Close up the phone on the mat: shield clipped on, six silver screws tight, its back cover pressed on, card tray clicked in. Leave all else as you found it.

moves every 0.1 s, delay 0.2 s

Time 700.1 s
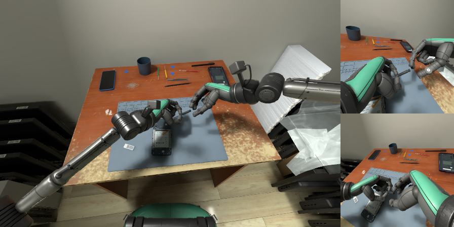C553 R520592326432570478484516597021t515515625i521550623m504550622r491533567l481534562e619526263 L513603325580560499499500400000t517461606i519443607m507455563r490457556l478459551e411588245 E500544

R492505499
R495503499
R498501498
hold
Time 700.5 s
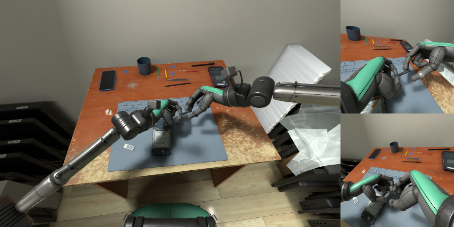C553 R518594326432570478484516597021t515515625i521550623m504550622r491533567l481534562e618527266 L513603325580560499499500400000t517461606i519443607m507455563r490457556l478459551e411588245 E500544

R501500499
hold
R500500500
hold
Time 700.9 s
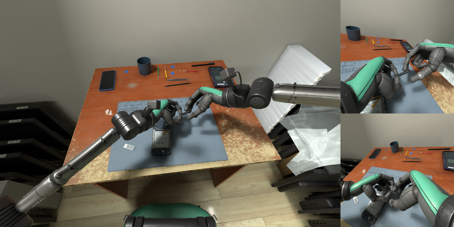C553 R518594326432570478484516598021t515515625i521550623m504550622r491533567l481534562e618527265 L513603325580560499499500400000t517461606i519443607m507455563r490457556l478459551e411588245 E500544

Rt499509500
hold
Rt499508500
Rt500508500
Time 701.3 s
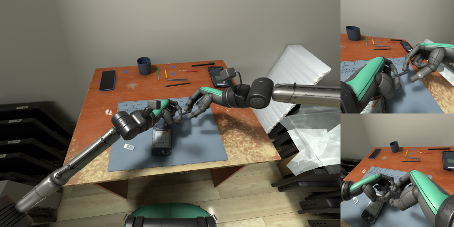C553 R518594326432570478484516598013t514522625i521550623m504550622r491533567l481534562e618527265 L513603325580560499499500400000t517461606i519443607m507455563r490457556l478459551e411588245 E500544

hold
hold
hold
hold
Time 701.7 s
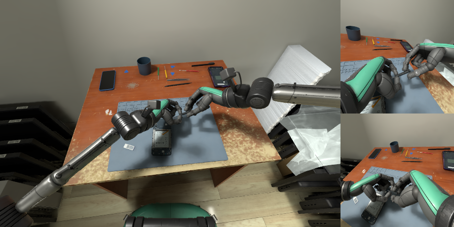C553 R517594326432570478484516598007t515529625i521550623m504550622r491533567l481534562e618527265 L513603325580560499499500400000t517461606i519443607m507455563r490457556l478459551e411588245 E500544

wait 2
Rt500506500i500499499m501498498
hold
Rt500507499i500499499
Rt501508499i499498499m500498499
Rt501510498i499497498m500497498
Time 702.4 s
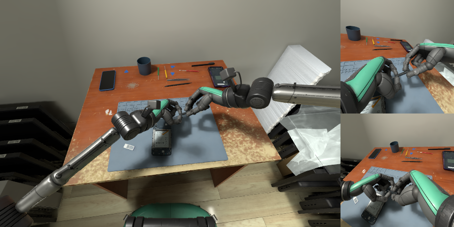C553 R517594326432570478484516598002t515533625i521549623m505550621r491533567l481534562e618527265 L513603325580560499499500400000t517461606i519443607m507455563r490457556l478459551e411588245 E500544

Rt501510498i499496498m500495497
Rt501511497i500495498
Rt500512496i500494497
Rm500495497
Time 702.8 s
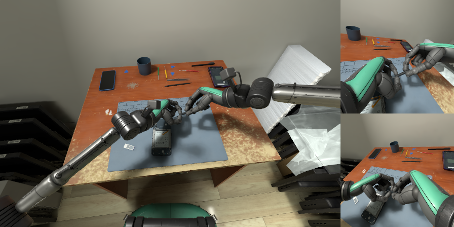C553 R517594326432570478484516598000t515535625i520549622m505549621r491533567l481534562e618527265 L513603325580560499499500400000t517461606i519443607m507455563r490457556l478459551e411588245 E500544

hold
hold
Lt501498499i500502499
Lt500500499i500501500
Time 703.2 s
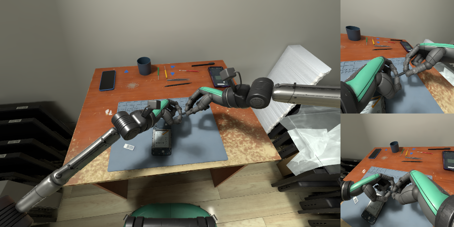C553 R517594326432570478484516598000t515536625i521548622m504549620r491533567l481534562e618527265 L513603325580560499499500400000t517461606i519443607m507455563r490457556l478459551e411588245 E500544

Lt500501500i500499500
Lt500502500i500498500
Lt500502500i500497500
Lt500503500i500497500
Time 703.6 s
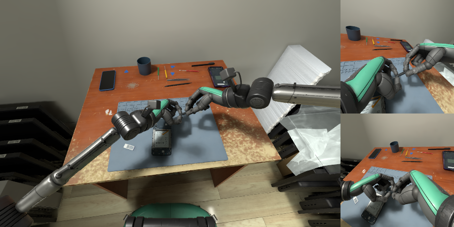C553 R517594326432570478484516598000t515536625i521548622m504549620r491533567l481534562e618527265 L513603325580560499499500400000t517463606i519441608m507455563r490457556l478459551e411588245 E500544

Lt500507500i499494500m500501504r500501504l500500502
Lm500502507r500501503l500501503
Lt500505501m500502507r500502507l501502506
Lm500500506r500501504l500501504
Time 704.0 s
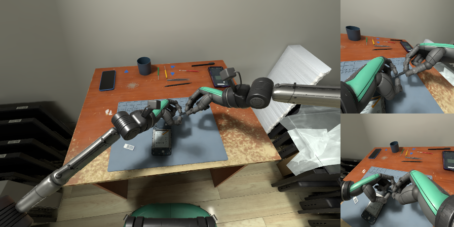C553 R518594326432570478484516598000t515536625i521548621m504549620r491533567l481534562e618527265 L513603325580560499499500400008t517469606i518436608m507456567r490458558l478459553e411588245 E500544

Lm500499504l500500503
Lm500499503r500500502l500500502
hold
Lr500500502l500500502
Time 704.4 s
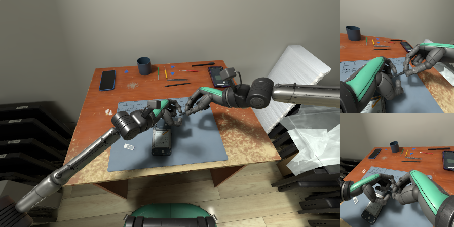C553 R518594326432570478484516598000t515536625i521548621m504549620r491533567l481534562e618527265 L513603325580560499499500400010t517471607i518435608m507456573r490459563l478460558e411588245 E500544

Rt500501500i500499500m500496498 L498498500r500500502
Ri499499500 L495495500l501500501
L489491500
Rt499504499i499498499m501497498 L484487499
Rt499506498i500497498 L483487499e483488499
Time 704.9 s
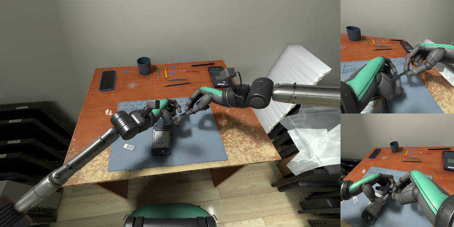C553 R517594326432570478484516598000t515534625i520548622m504548620r491533567l481534562e618527265 L512602325580560499499500400010t517471607i518435608m507456574r490459565l479460559e409587245 E500544

Rt499508497 L486489500e486489500
L491493500e491493500
Le496497500
L499499500
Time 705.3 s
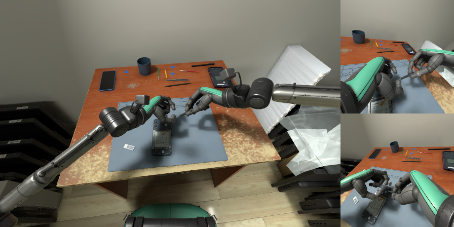C552 R518594326432570478484516598000t515534625i520548621m505548620r491533567l481534562e618527266 L506598325580560499499500400010t517471607i518435608m507456574r490459565l479460559e404584245 E500544

hold
hold
L489498500
L477496501501500500500
